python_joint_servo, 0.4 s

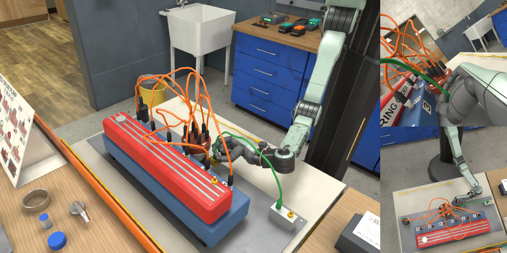R joints -44 30 66 -77 -91 163, 702 250 900, 95 -13 -30, -13 -99 1, 1, tips 24 42 126, 25 69 129, 8 54 76, -13 52 67. Torso joints 569. Base. Camera 982 1008 1618, -20 -78 -59, -97 25 -1
arm.servo_j([-0.767, 0.520, 1.154, -1.339, -1.592, 2.847])
arm.gripper.move(0.001)
arm.move_thumb(0.024, 0.042, 0.126)
arm.move_index(0.025, 0.069, 0.129)
arm.move_middle(0.008, 0.054, 0.076)
arm.move_ring(-0.013, 0.052, 0.067)
torso.move(0.569)
base.move(0.000, 0.000, 0.000)

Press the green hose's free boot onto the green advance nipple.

arm.servo_j([-0.757, 0.461, 1.223, -1.322, -1.495, 2.806])
arm.gripper.move(0.000)
arm.move_thumb(0.027, 0.070, 0.110)
arm.move_index(0.030, 0.042, 0.110)
arm.move_middle(0.008, 0.054, 0.075)
